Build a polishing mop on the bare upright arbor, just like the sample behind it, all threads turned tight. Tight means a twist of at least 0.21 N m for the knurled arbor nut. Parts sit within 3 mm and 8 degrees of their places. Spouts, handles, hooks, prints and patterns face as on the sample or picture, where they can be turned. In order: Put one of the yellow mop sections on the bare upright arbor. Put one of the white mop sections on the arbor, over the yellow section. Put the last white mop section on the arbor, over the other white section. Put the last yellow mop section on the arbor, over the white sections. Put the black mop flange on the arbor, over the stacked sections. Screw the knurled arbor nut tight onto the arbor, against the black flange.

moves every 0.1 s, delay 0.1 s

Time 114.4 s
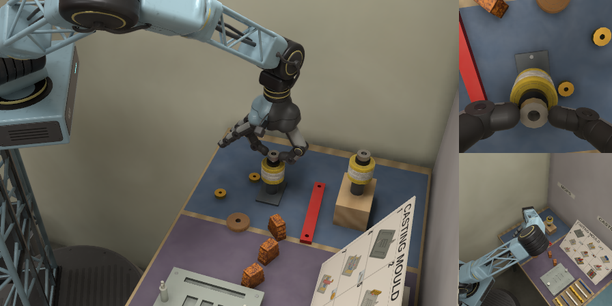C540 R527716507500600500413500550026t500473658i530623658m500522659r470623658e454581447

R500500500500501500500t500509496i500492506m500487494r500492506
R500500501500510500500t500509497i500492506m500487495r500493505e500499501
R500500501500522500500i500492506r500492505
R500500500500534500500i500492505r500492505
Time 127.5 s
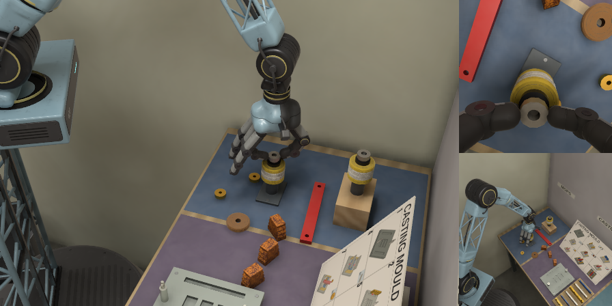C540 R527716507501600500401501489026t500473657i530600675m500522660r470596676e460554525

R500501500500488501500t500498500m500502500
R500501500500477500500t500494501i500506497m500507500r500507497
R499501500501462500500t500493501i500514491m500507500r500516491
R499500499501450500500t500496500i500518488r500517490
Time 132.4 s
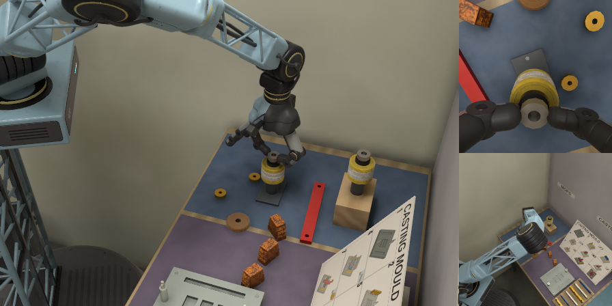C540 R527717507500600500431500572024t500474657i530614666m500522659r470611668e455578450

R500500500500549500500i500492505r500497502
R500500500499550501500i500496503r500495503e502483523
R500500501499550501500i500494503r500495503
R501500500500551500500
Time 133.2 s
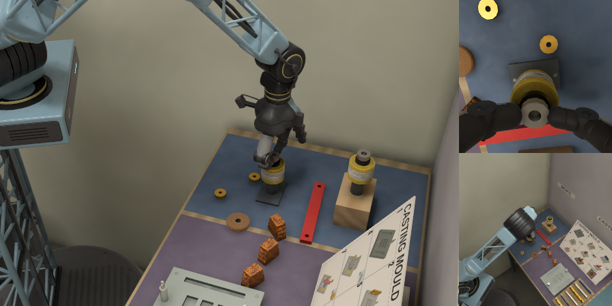C540 R527717507500600500564500576024t500474657i530601674m500522659r470603673e457564471

R500500500500553501500r500501499
R500501498500554500500
R500501499499554500500
R500500501499555500500r500498501
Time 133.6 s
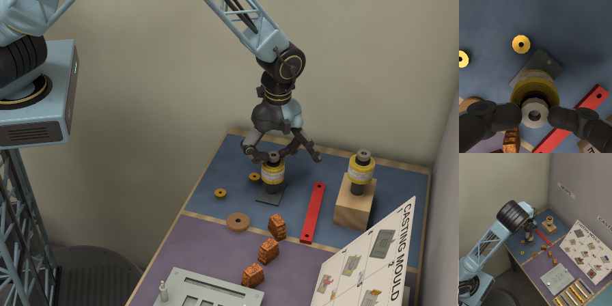C540 R527717507500600500599500512024t500475657i530603674m500522659r470603673e458559482

R500501500500556500500e502493526
R500501498500556500500
R499501499499556500500
R500501500499556501500r500498501
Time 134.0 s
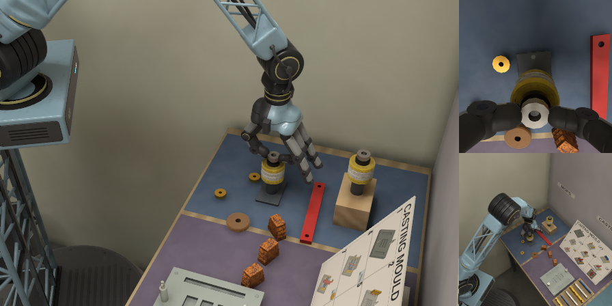C540 R527717507500600500584500446024t500474657i530603674m500522659r470601674e458557490

R500501500499557500500e503496527
R499501499499557500500
R499501499499557500500
R499501500500556500500
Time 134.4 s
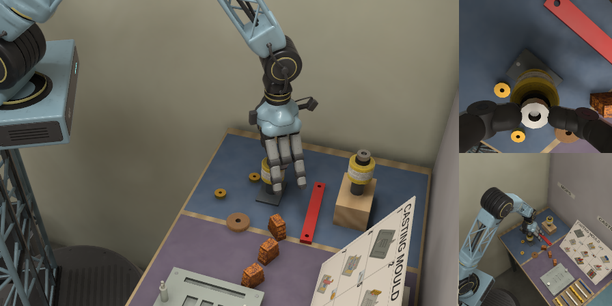C540 R527717507500600500521500402024t500475657i530603673m500522659r470600674e459555502

R499501500499556500500
R499501500499556500500e503500527
R499501500499556501500
R499501500500556500500
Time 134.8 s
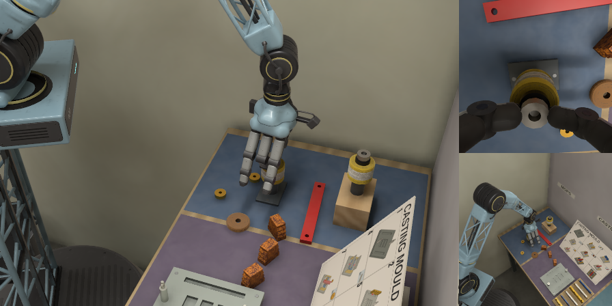C540 R527717507500600500445500417024t500475657i530603673m500522659r470600675e460554513

R500501500499554500500
R500501501499545500500
R500501500499532501500
R500501499500517500500
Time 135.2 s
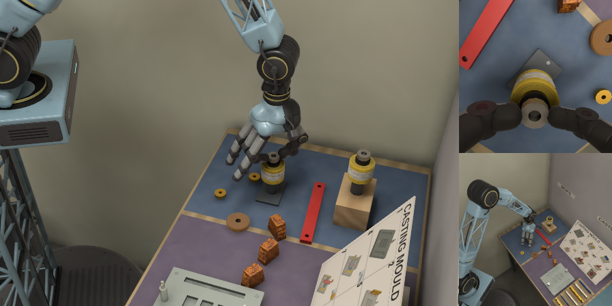C540 R527717507500600500403500475024t500475657i530603673m500522659r470600675e461555524

hold
R500501500500500500500
hold
Ri500506496r500499500
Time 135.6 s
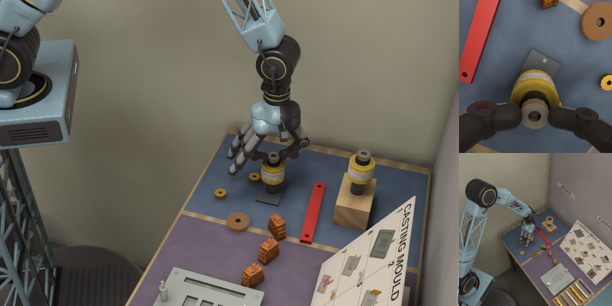C540 R527717507500600500400500490024t500475657i530603673m500522659r470600675e461555526

Rt500504499i500502499m500493498
R500501500500498500500t500499500i500501500m500499500r500501500
Rm500501500r500501500
Rt500499500
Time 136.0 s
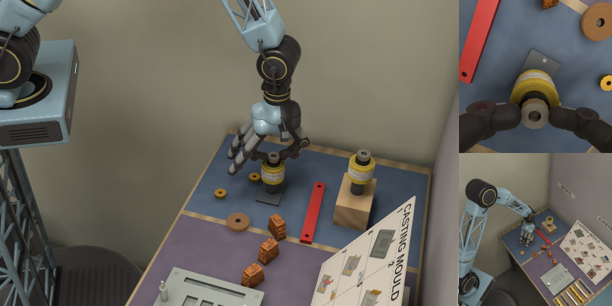C540 R527717507500600500401500489026t500473657i530603673m500523660r470600674e461555526

Rt500499500i500499501m500501500
Rt500498500i500501499m500502500r500503498
R500500500500492500500t500495500i500502499m500505500
R500500500500481500500t500495500m500505500e499499487
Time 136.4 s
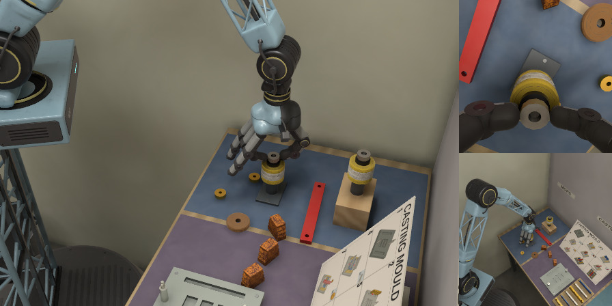C540 R527717507500600500401500488029t500472657i530602674m500524660r470601674e461555526

R500500499500466500500t500497500i500508495m500503500r500505497
R500500499501452500500i500508494r500513492
R500500500501444500500t500501501i500514490r500515490
R500500500501441500500t500501501i500510493r500513491
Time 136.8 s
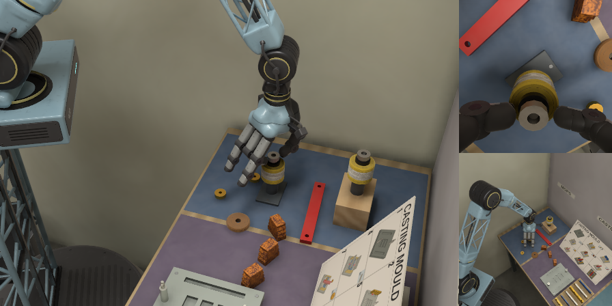C540 R527717507500600500426500432036t500469657i530608670m500528660r470614666e460554517

R500500500501441500500i500510493r500510492e498500469
R500500500501441500500i500510491r500508493
R500500500501441500500i500506495r500505496
R500500500501441500500i500508493r500504496e498503469
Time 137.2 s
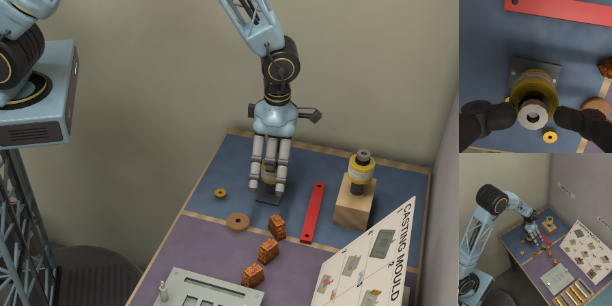C540 R527717507500600500490500400036t500469658i530618663m500528660r470621660e460554508

R501499500501442500500i500505496
R501499500501444500500i500504496
R501500501501444500500e497506470
R500500501501444500500
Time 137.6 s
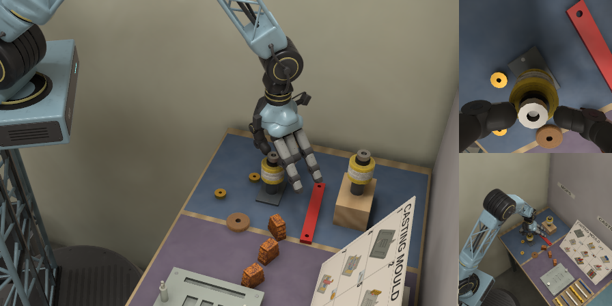C540 R527717507500600500565500424036t500469658i530623658m500528660r470624657e459556497

R500500500501444500500
R500500500501445500500
R500500501501445500500e498509469
R500500500501446500500
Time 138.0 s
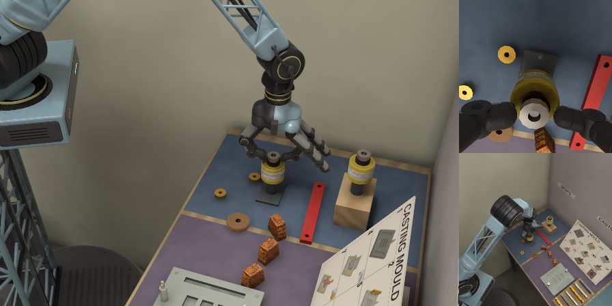C540 R527717507500600499600500493036t500469658i530624657m500528660r470624657e458559485

R500500499501446500500
R500500501501447500500e497513471
R499500501501447500500
R499500500501448499500
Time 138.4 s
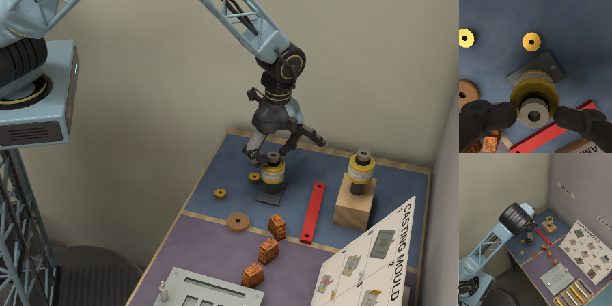C540 R527717508500600500577500563036t500469658i530624657m500528660r470624657e457563473

R499500500501448499500e498515472
R500500501500449500500
R500500500500451500500
R500500500500451500500e498517476
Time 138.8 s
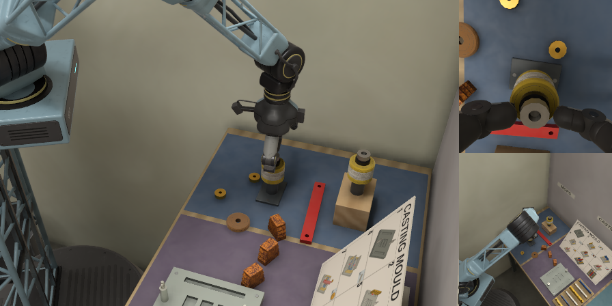C540 R527717507500600500507500600036t500469658i530624657m500528660r470624657e456570460

R499500500501451500500
R499501500501452500500
R500500500500458500500e498515481
R499500501500465500500
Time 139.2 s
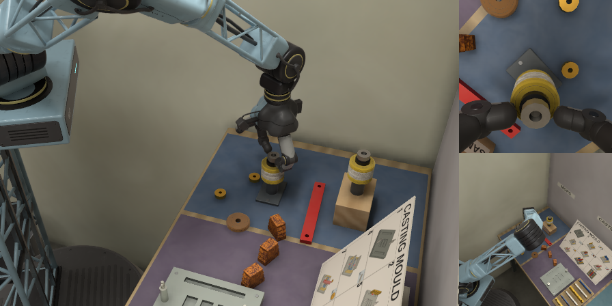C540 R527717507500600500451500587036t500469658i530624657m500528660r470624657e455576453

R500500500500479500500
R500500499500491500500
hold
hold
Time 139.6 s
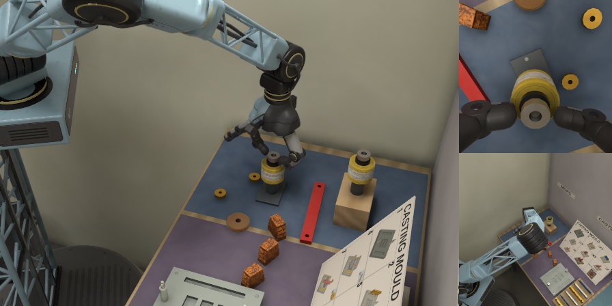C540 R527717507500600500429500571036t500469658i530624657m500528660r470624657e455580449

hold
Rt500503500m500498500
R500501501t500505500m500496500
Rm500496500
Rt500504500m500496500
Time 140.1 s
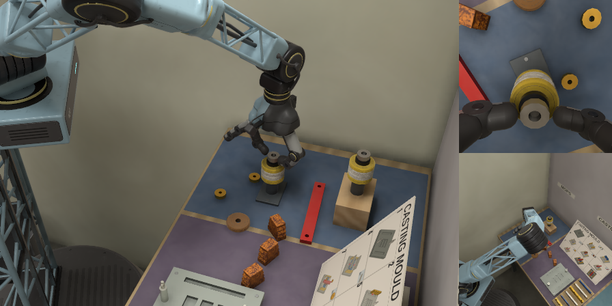C540 R527717507500600500430500571032t500471658i530624657m500527660r470624657e455580449

Rt500503500m500496500
Rt500498500m500496500
Rt500503498i500498502m500492497r500498502
Rt500510494i500494505m500482490r500494505
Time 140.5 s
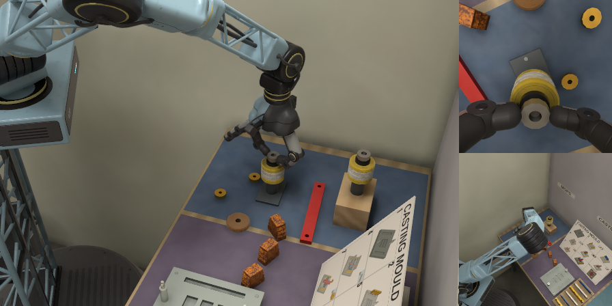C540 R527717507500600500430500571026t500473658i530624657m500523660r470624657e455580449

Rt500518490i500493506m500474484r500493506
Ri500492506r500492506
R500499500500505500500t500519491i500492506m500474485r500492506
R500499500500515500500i500492506r500492506
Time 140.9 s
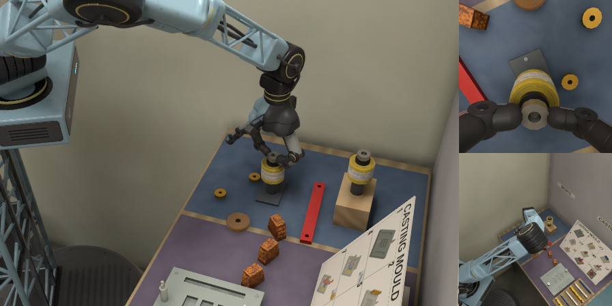C540 R527718507499600500430500571022t500475657i530617663m500521658r470617663e455580449

R500499500500527500500i500492505m500473485r500492505
R500499501500539500500i500492505r500492505e501486516
R500499501499546500500t500517491i500492505r500492505
R501499500499549500500i500492505r500492505e502484521
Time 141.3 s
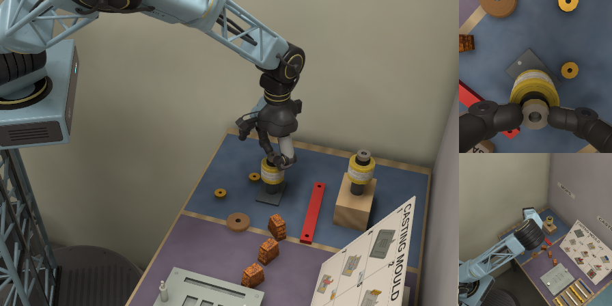C540 R527717508500600500465500594022t500476657i530607670m500521659r470607669e456576453

R501499501500549500500i500492505r500492505
R500500500500549500500i500492504r500492504
R500500499500550500500
R500500500499551500500e502486525
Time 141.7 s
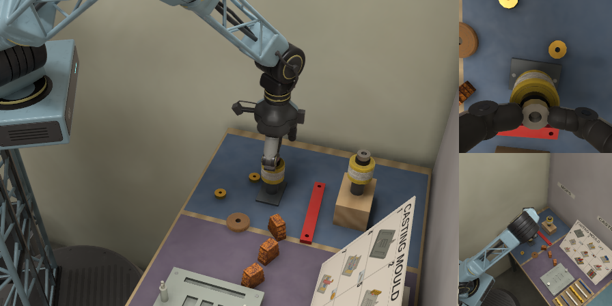C540 R527717508500600500533500594022t500476657i530598675m500521659r470598675e456569462

R500500500499552501500i500497501r500497501
R500500499500553501500
R501500500500553500500
R500500500499554500500e502488527
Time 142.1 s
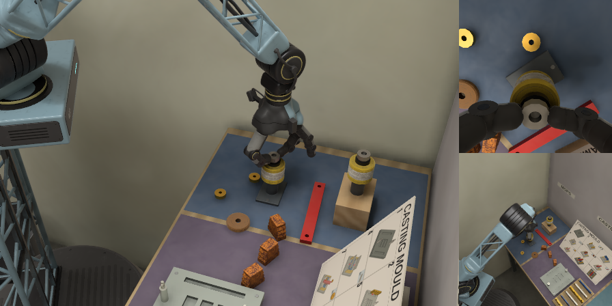C540 R527717507500600500588500548022t500476657i530595676m500521659r470595676e457564473

R500500499499554500500
R500500499499555501500
R499500499500556501500
R500500500500556500500
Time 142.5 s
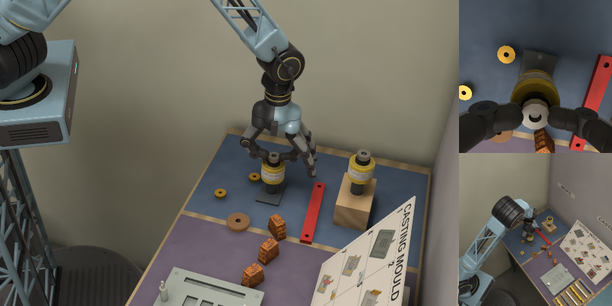C540 R527717507499600500593501464022t500476657i530594676m500521659r470594676e459558487

R499500499499556500500e502493528
R499500500499556500500
R499501500499556500500
R499500500499557500500
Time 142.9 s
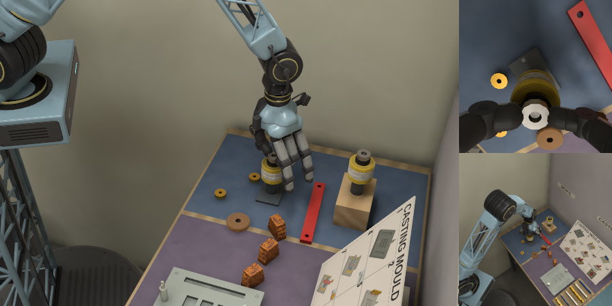C540 R527718507500600500541500409022t500476657i530594676m500521659r470594676e459556499

R500500500499558500500e503497527
R500501500499559500500
R499500499500553500500
R499500500500542500500
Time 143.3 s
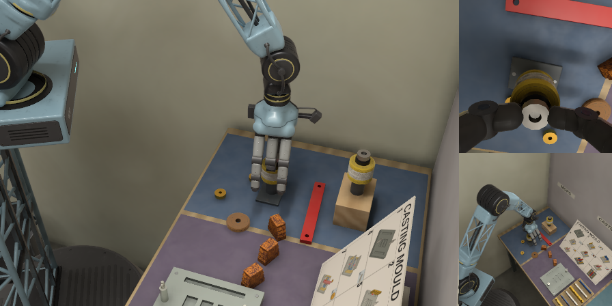C540 R527717507500600500463500407022t500476657i530594676m500521659r470594676e460554510

R499501500500527500500
R500500500500513501500
hold
hold
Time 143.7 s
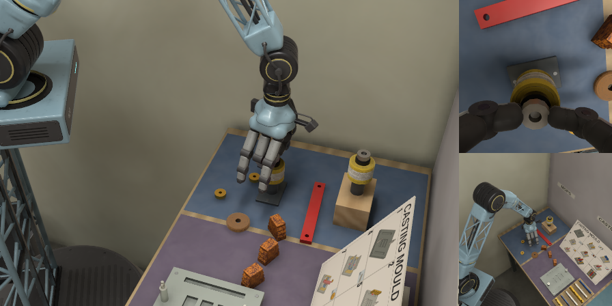C540 R527717507500600500442500418022t500476657i530594676m500521659r470594676e460554513

R500500500499512500500
R500501500499521500500
R500501500500518500500
R499500499500509500500
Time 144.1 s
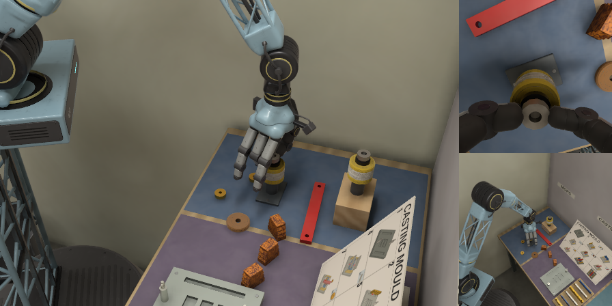C540 R527718507500600500430499429022t500476657i530594676m500522659r470594676e461555516

R500500499
hold
hold
R500501499501501500500t500509496m500485493
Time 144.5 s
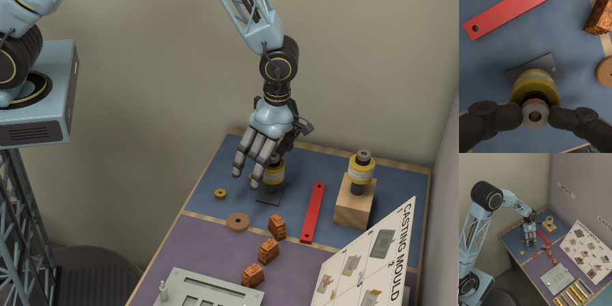C540 R527717507500600499428499431023t500476657i530594676m500521659r470594676e461555517

R500501499501500500500t500501500m500499500
Rt500499500m500499500
R500501500500501500500m500500501
Rt500499500m500500499
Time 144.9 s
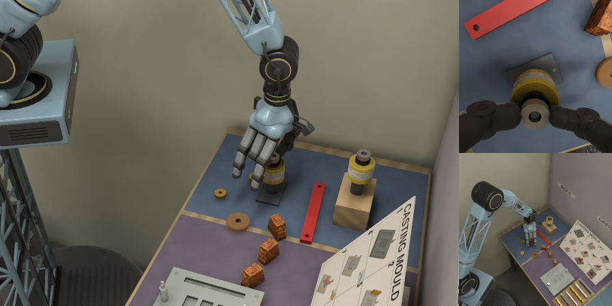C540 R527717507500600500428500430026t500474657i530594676m500523660r470594676e461554516

Rm500501500
Rt500495500i500502499m500504499r500502499
Rt500490501i500515492m500509500r500515492
Rt500486502i500517491m500513501r500517491
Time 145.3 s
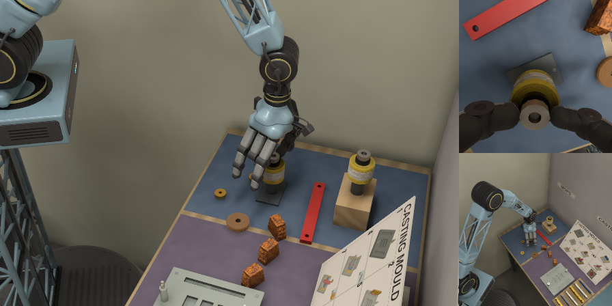C540 R527718507500600500428500431033t500470657i530597675m500527659r470597675e461555516

R500499500t500491502i500517490m500509502r500517490
R500494500t500496501i500515489r500515490
R499488500500500499500i500513490r500513490
R497477500500500497500t500501500i500510492r500511492
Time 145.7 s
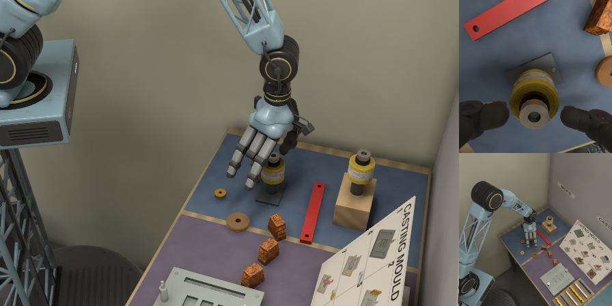C540 R527716507500600500428500431051t500461659i530615664m500536661r470616664e461554516

R495467500499500495500e471477499
R490461501499501490500i500504497
R485462501499501485500r500501499
R483467501499501483500
